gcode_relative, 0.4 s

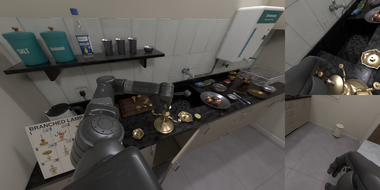R 96 -733 221, 9 32 -94, 96 -27 0, 19, tips 15 30 124, 23 64 125, 7 64 125, -10 40 66, -22 39 59. L 429 367 213, 10 -9 -99, -68 -73 0, 53, tips 15 -12 124, 24 -80 125, 7 -81 125, -10 -40 65, -22 -39 59. Base. Head 57 38. Camera 35 71 667, 43 66 -61, 84 -54 0

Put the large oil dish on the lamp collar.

T2 G91 G1 X2.5 Y-0.9 Z19.2 A0.0 B0.0 C0.0 S54.0
